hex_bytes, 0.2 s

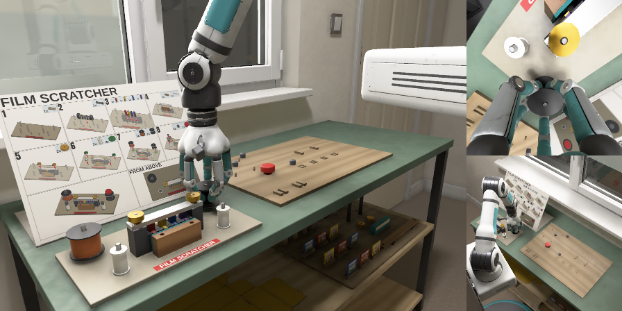R -64 294 690, 0 100 0, -58 0 82, 23, tips 0 -19 146, 16 -5 147, 11 16 146, -11 16 146, -16 -5 146. Base. Camera 1103, -1 29 96, 100 2 0

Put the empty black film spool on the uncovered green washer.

7FE80084E800800800F35800800800800800800800800800800800800800800800800800800
